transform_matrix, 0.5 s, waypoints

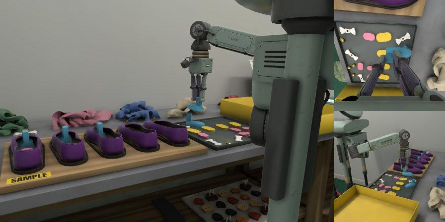R 710 -127 973, 0 -1 -100, 100 7 0, 19. Base. Camera -140 474 1131, 86 -46 -21, -47 -88 1
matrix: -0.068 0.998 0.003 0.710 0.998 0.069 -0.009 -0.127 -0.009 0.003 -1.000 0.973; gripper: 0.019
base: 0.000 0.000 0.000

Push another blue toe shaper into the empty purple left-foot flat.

matrix: -0.022 1.000 -0.002 0.665 1.000 0.022 0.001 0.061 0.001 -0.002 -1.000 0.984; gripper: 0.014
